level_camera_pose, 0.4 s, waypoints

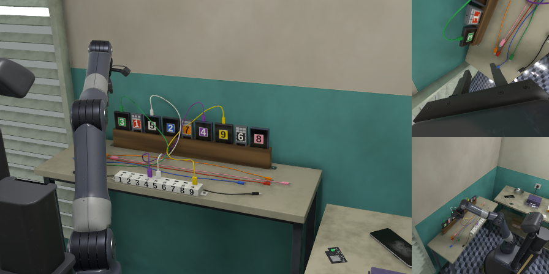R -390 540 1701, -13 89 44, 34 46 -82, 46. Base. Camera 1639, -1 38 92, 100 2 0
R403635675487589544534546418046 B500500500

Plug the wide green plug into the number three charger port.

R400650666464590525508529405046
